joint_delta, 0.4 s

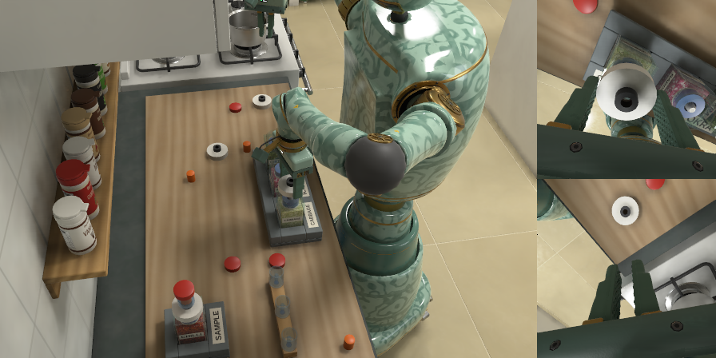R joints 130 84 -102 136 -118 128 -59, 301 -339 242, 1 0 -100, 92 -39 1, 14. L joints 130 47 -122 136 127 -84 119, 330 189 167, -1 0 -100, 24 -97 -1, 58. Torso joints 350. Base. Camera 517 1010 1037, -11 -69 -71, -99 16 0

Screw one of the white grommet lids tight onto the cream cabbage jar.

L473498491505452517511495 B500500500
